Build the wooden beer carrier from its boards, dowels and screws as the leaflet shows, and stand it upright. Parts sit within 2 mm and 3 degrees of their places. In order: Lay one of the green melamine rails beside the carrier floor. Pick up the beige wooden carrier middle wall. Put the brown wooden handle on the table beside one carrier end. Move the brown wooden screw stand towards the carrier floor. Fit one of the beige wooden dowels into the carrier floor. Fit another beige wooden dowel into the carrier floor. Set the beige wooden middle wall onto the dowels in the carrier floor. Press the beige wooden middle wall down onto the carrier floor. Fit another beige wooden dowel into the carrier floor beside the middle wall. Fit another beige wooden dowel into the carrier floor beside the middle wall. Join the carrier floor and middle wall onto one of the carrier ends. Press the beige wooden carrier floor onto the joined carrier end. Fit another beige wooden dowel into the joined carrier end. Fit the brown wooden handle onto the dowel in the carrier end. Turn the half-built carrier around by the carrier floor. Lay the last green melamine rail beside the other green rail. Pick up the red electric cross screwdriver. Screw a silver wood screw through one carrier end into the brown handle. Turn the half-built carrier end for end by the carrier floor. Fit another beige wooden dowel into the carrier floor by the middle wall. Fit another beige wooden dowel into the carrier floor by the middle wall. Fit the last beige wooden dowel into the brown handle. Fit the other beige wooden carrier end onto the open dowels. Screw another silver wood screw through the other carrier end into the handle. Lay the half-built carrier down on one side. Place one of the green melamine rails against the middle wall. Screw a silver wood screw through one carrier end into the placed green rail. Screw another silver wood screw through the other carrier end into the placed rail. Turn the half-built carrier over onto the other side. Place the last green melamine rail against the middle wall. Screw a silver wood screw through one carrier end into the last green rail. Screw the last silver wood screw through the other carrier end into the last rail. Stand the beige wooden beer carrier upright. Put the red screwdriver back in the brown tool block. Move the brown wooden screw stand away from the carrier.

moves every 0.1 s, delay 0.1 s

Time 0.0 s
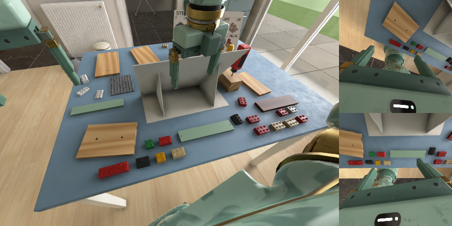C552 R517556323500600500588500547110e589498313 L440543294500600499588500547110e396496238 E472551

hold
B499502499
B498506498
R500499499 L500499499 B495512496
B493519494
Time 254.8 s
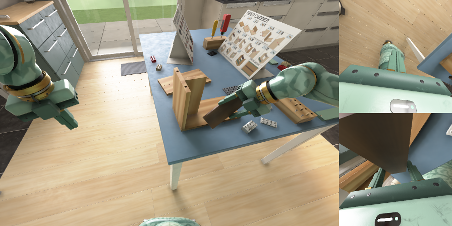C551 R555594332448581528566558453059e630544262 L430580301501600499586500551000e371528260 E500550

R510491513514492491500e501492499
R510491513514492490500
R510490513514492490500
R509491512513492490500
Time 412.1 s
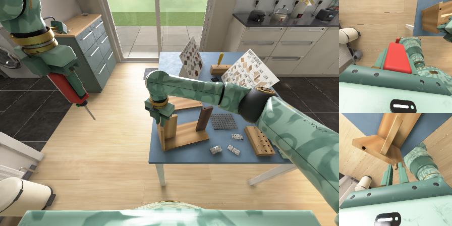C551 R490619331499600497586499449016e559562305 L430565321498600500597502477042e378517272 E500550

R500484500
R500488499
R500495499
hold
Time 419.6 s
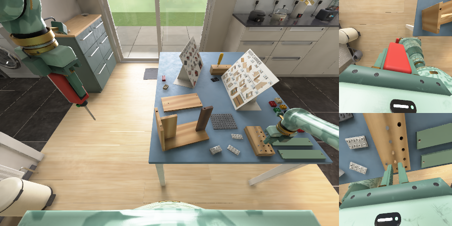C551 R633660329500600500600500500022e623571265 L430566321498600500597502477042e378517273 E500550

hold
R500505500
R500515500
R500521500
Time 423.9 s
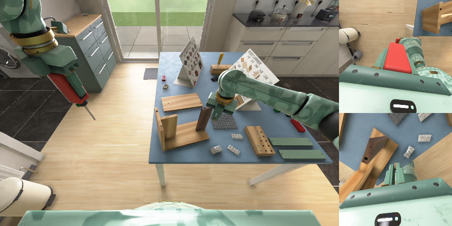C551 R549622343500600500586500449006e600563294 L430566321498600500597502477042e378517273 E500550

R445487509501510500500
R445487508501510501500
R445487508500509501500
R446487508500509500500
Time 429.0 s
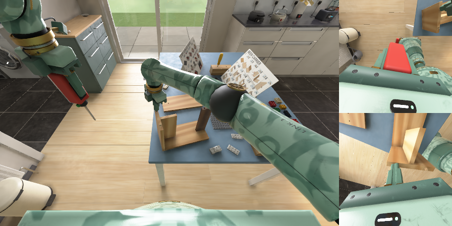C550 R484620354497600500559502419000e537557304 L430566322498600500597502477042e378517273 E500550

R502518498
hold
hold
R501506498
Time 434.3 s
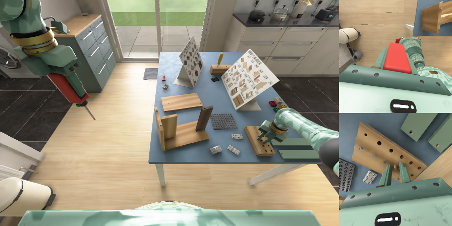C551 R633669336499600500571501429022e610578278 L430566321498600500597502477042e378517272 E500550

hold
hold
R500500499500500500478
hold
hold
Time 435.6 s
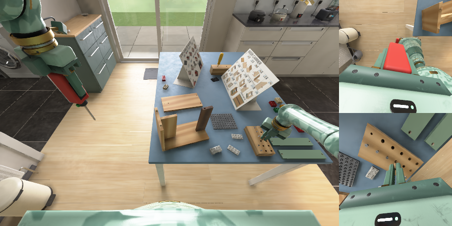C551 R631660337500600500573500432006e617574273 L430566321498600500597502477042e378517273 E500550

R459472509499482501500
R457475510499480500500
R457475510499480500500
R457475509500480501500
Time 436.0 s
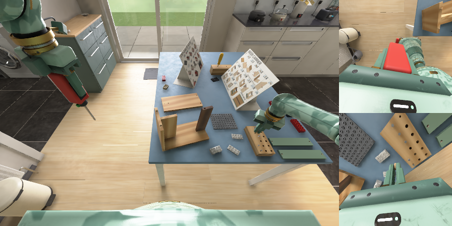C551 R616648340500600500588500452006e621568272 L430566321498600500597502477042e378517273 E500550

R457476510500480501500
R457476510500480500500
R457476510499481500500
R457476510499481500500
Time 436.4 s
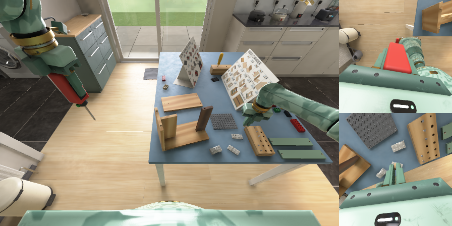C551 R598638345500600500598500480006e618566277 L430566321498600500597502477042e378517273 E500550

R458475510500480500500
R457475510500480500500
R457476509500481501500
R457476509500481500500
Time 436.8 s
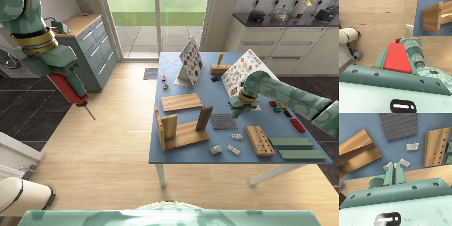C551 R578626350500600500599500512006e610563286 L430566321498600500597502477042e378517273 E500550

R458476510500480500500
R458476510500481500500
R458476510500481500500
R458478509500481500500
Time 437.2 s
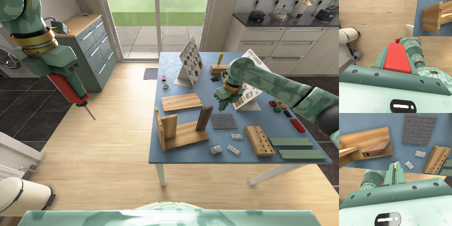C551 R560616354500600500592500539006e600560295 L430566321498600500597502477042e378517273 E500550

R462485509500482500500
R475502506500488500500
R488517502500495500500
R497516500
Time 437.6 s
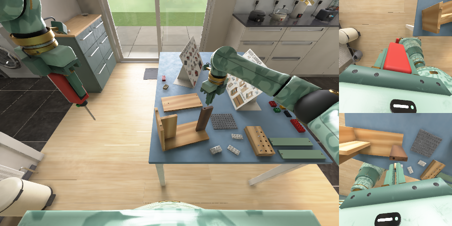C551 R547613357500600499581500558006e591560300 L430566321498600500597502477042e378517272 E500550

R500506499
R500500499
hold
hold
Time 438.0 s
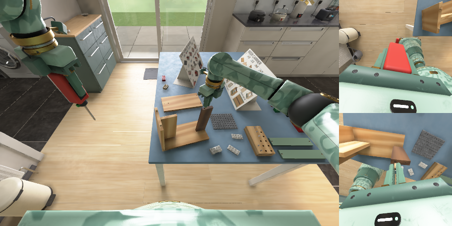C551 R546617357500600499581500558006e590561300 L430566321498600500597502477042e378517273 E500550

R500501502501499501500
R500503503501499502500
R499505502
R500505500
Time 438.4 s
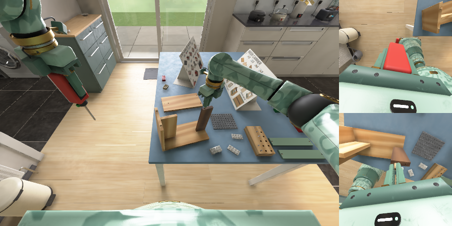C551 R546617358498600500581501559006e590562299 L430566321498600500597502477042e378517272 E500550

R500506499
R500505499
R501504500
hold
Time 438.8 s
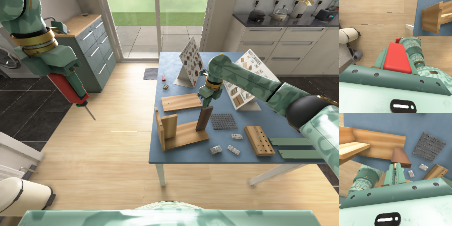C551 R546619358498600500581501559006e590563300 L430566321498600500597502477042e378517273 E500550

hold
hold
R501502500500500500510
hold
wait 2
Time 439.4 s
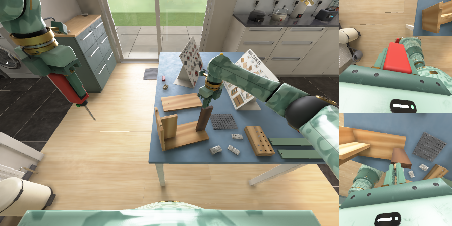C551 R546619358498600500581501559006e590563300 L430566321498600500597502477042e378517273 E500550

hold
hold
R500497499
R500489499
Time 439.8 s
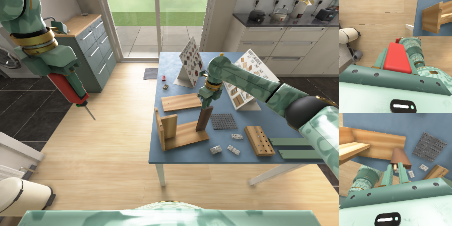C551 R546620358498600500581501559016e589563299 L430566321498600500597502477042e378517272 E500550

R501482499
R500486499
hold
R500499500
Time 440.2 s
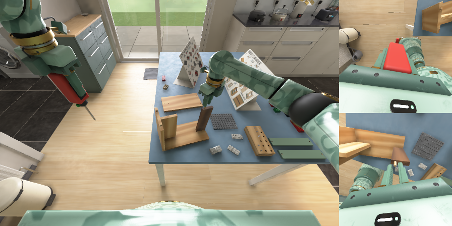C551 R546615358498600500581501559016e590561300 L430566321498600500597502477042e378517273 E500550

hold
R500499499500500500484
hold
hold
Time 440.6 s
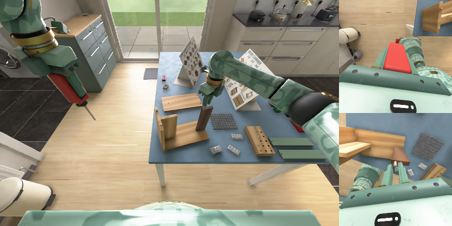C551 R546615358498600500581501559000e590561300 L430566321498600500597502477042e378517273 E500550

R500500500
hold
hold
R500501499
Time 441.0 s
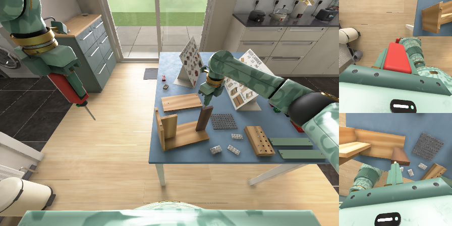C551 R546615358498600500581501559000e590561300 L430566321498600500597502477042e378517272 E500550

R500507499
R500514499
R500516499
R501519499
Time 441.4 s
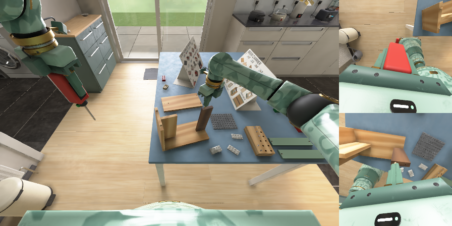C551 R546617359498600501581501559000e590562300 L430566321498600500597502477042e378517273 E500550

R501521499
R501523499
R501521499
hold
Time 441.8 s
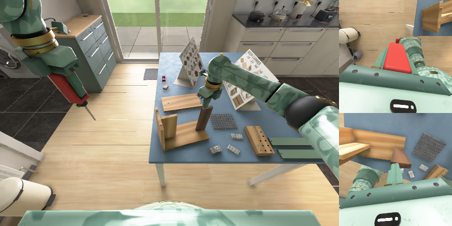C550 R546620359498600501581501559000e589564300 L430566322498600501597502477042e378517274 E500550

hold
R502506499
R501494499499501500500
R494479499499503500500
R484467497500505500500
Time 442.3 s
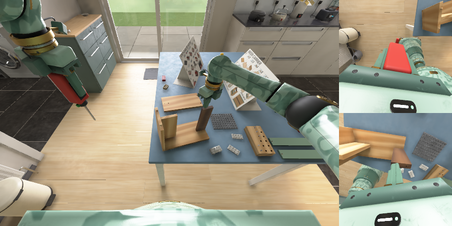C551 R546619358498600500581501559000e590563299 L430566321498600500597502477042e378517272 E500550

R467474495500509500500
R453487495500514500500
R445494496500516499500
R445494495500516500500
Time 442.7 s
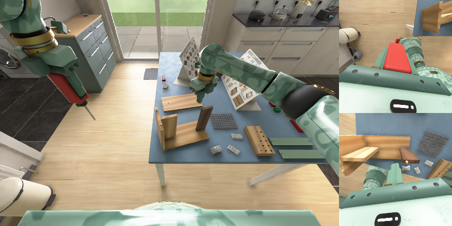C551 R533609357498600500588501547000e583557304 L430565321498600500597502477042e378517273 E500550

R445494494500516500500
R445494494500516500500
R445494495500516500500
R446495495500516500500
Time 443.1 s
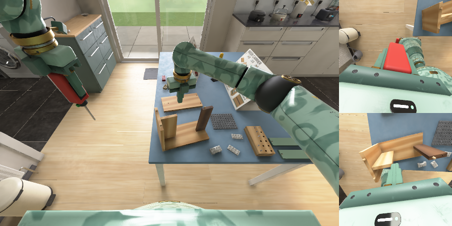C551 R509607355499600500597501525000e565554307 L430566321498600500597502477042e378517273 E500550

R448499495500515500500
R453505495501513500500
R470516497501509500500
R488522499
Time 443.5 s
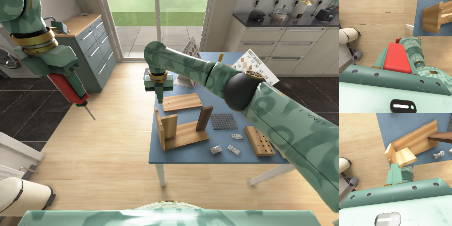C551 R488607353500600499600500503000e542551306 L430566321498600500597502477042e378517272 E500550

R499517500
hold
hold
hold
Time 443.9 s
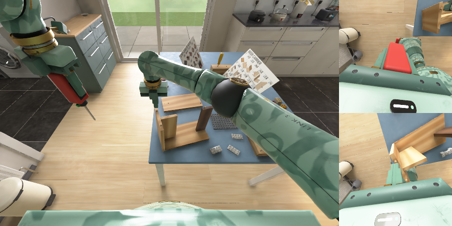C551 R484613352500600500600500500000e538554304 L430566321498600500597502477042e378517272 E500550

hold
hold
hold
R501501499
R501506499
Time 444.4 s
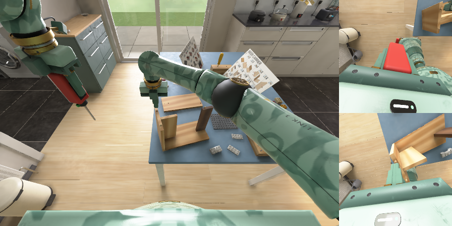C551 R484613353500600500600500500000e538554304 L430566321498600500597502477042e378517272 E500550

R501511499
R500513499
R500514500
R500514500
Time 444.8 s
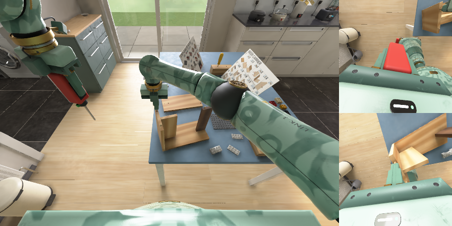C551 R485618352500600500600500500000e537556303 L430566321498600500597502477042e378517272 E500550

R501513499
R501516499
R501520499
R502521499
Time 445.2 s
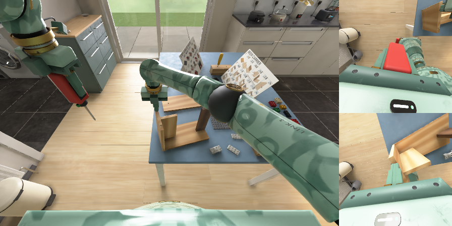C550 R484620354500600501600500500000e536557303 L430566322498600500597502477042e378517273 E500550

hold
R500501502500500500510
R500501502500500500505
hold
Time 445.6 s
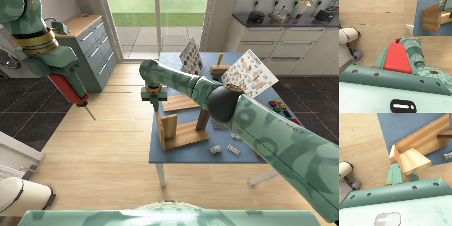C551 R484620354500600501600500500000e536557303 L430566321498600500597502477042e378517273 E500550

hold
hold
R501507497499500500500
R502513496
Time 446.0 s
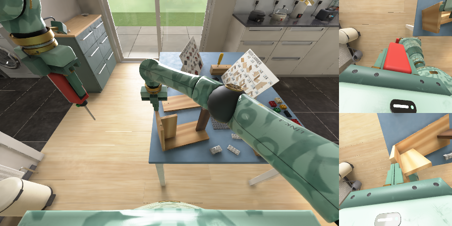C551 R484620354500600501600500500000e536557303 L430566321498600500597502477042e378517273 E500550

R503516496499500499500
R504519497
hold
R502519497
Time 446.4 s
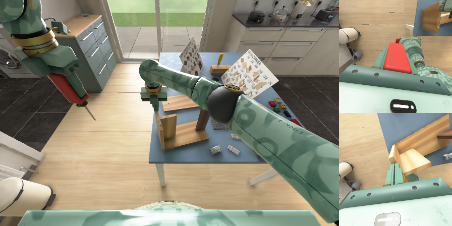C550 R484620354500600502600500500001e535557303 L430566322498600501597502477042e378517274 E500550

R500501502500500500500
hold
hold
hold
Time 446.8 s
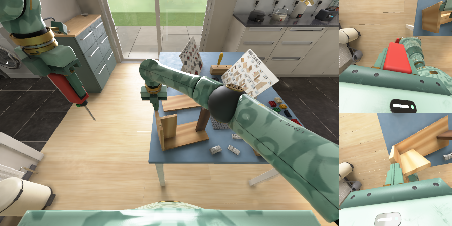C551 R484620354500600502600500500000e536557302 L430566321498600500597502477042e378517272 E500550

hold
hold
R500498499
R500494498
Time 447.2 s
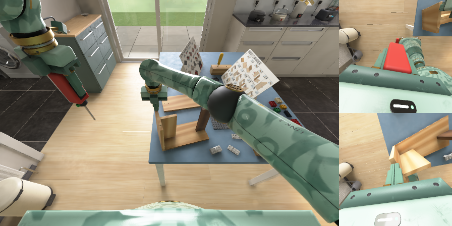C551 R484620354500600502600500500000e536557302 L430566321498600500597502477042e378517273 E500550

R499492496
R498494494
R498497495
hold
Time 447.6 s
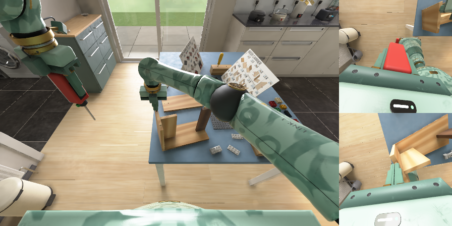C551 R483618352500600502600500500000e538557303 L430566321498600500597502477042e378517273 E500550

hold
R500487500
R501474499
R509467500500502500500
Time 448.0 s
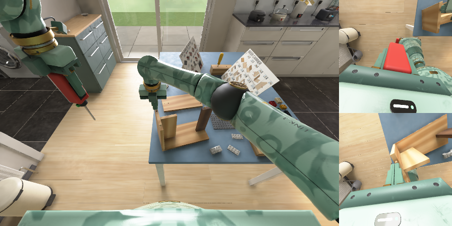C551 R483614352500600502600500500000e538556303 L430566321498600500597502477042e378517272 E500550

R519469500499505500500
R535480502499509500500
R549493504499512500500
R557500505499513500500
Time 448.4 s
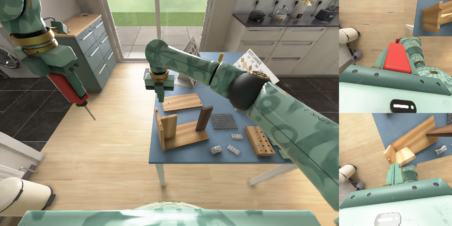C551 R497604353500600502599500489000e554551307 L430566321499600500597501477042e378517272 E500550

R558501504499513500500
R557502504499514500500
R556502504499514500500
R556501504499514500500
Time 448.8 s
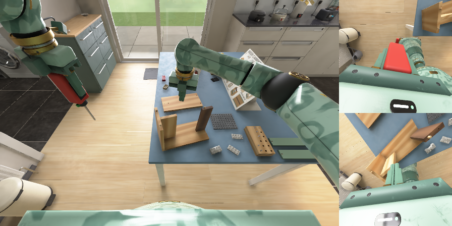C551 R517605355500600501596501472000e570552307 L430566321498600500597502477042e378517273 E500550

R557502504499513500500
R554506504499513500500
R548512503499512499500
R530519501499507499500
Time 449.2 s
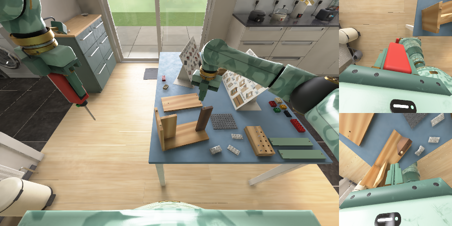C551 R540606357499600500589501454000e587552303 L430566321498600500597502477042e378517273 E500550

R513523500
R502516500
R500506500
hold
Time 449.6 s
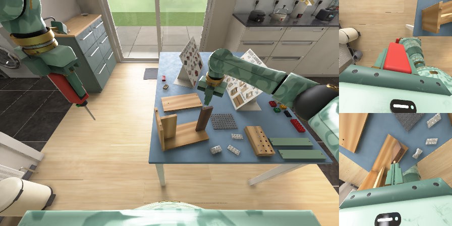C551 R546614358500600499587500450000e591556301 L430566321498600500597502477042e378517272 E500550

hold
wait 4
R500505499500501500500
R499514499
R499519499
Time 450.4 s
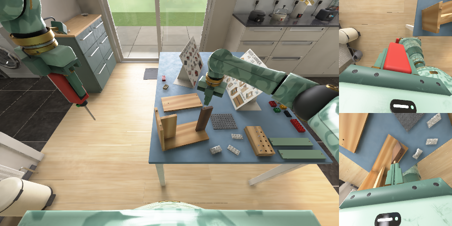C551 R546615358500600500587500450000e591556301 L430566321498600500597502477042e378517273 E500550

R499517499
R500514499
R500518498
R500520499
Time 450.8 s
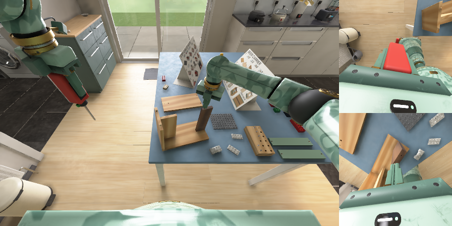C550 R545620358500600500586500450000e590560302 L430566322498600501597502477042e378517274 E500550

hold
hold
hold
hold
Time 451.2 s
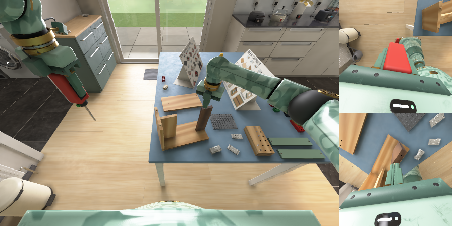C550 R545620359500600501586500450000e590560302 L430566322498600501597502477042e378517274 E500550

R500520499
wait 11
R501520499
hold
hold
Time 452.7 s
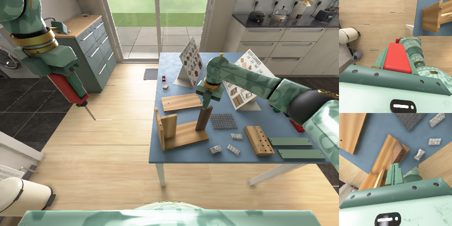C550 R545620359500600501586500450000e590560302 L430565322498600501597502477042e378517274 E500550

R501508500
R502495499
R505481494
R510469485
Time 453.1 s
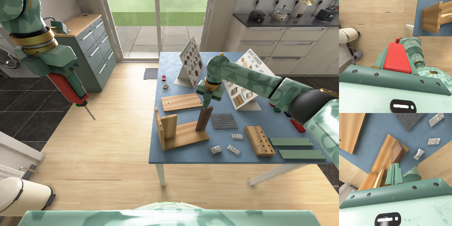C551 R546617356500600499586499450000e592557299 L430566321498600500597502477042e378517272 E500550

R519475471
R527488460
R532495456
R533497454
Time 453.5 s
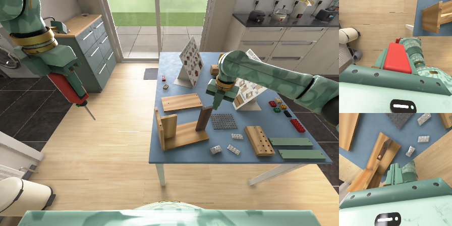C551 R554610345500600501587500450000e603554295 L430565321499600500597502477042e378517273 E500550

R532497454
R530497455
R525497463
R519498473
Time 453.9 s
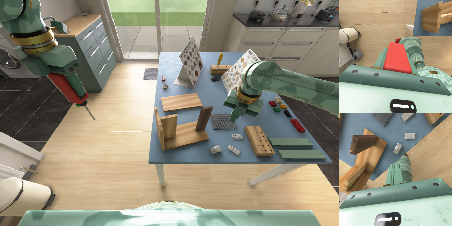C551 R567609327500600501587500450000e620552280 L430565321498600500597502477042e378517273 E500550

R511499485
hold
hold
hold
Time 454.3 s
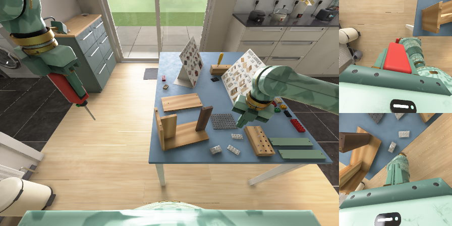C551 R571608321500600500586500450000e625550274 L430566321498600500597502477042e378517273 E500550

B500501499
B499503497
B498506493
B498509489
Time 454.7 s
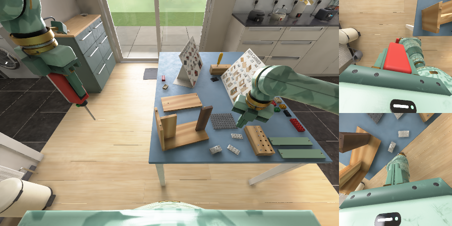C551 R571608321500600500586499450000e625550274 L430566321498600500597502477042e378517272 E500550

B497512485
B496516481
B495519477
B495522474
